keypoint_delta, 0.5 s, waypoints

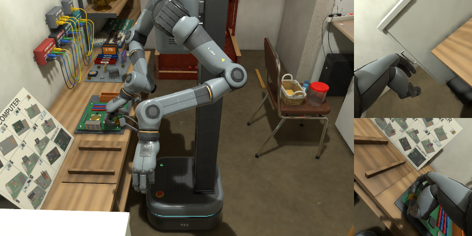R -276 822 1066, 0 100 0, -97 0 -22, 7, tips 17 29 108, 25 61 109, 6 45 63, -14 42 57. L -109 716 631, 1 100 0, 9 0 100, 40, tips 16 -18 124, 26 -75 124, 6 -75 124, -13 -40 67. Base. Camera 872, 0 60 80, 100 0 0

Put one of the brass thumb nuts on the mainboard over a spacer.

R499508500493499498508499501t503512495i499488493m500500500r500500500 L500500500501500505500500496t500500500i500500500m500500500r500500499 B500500500
